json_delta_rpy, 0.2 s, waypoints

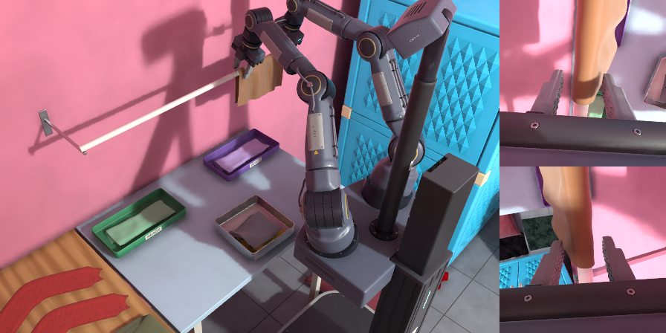R 639 -210 485, 34 0 -94, 94 3 34, 43. L 634 -15 484, 34 1 -94, -94 -3 -34, 43. Base. Camera -489 1031 1351, 55 -53 -65, -69 -73 2

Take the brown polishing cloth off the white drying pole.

{"right": {"position": {"x": 0.2, "y": 0.5, "z": -0.9}, "grip": 0.36}, "left": {"position": {"x": -0.1, "y": -0.6, "z": -1.4}, "rotation": {"roll": 0.1, "pitch": 0.1, "yaw": 0.0}, "grip": 0.37}, "base": {"forward": 0.0, "left": -0.2, "turn_left": 0.0}}
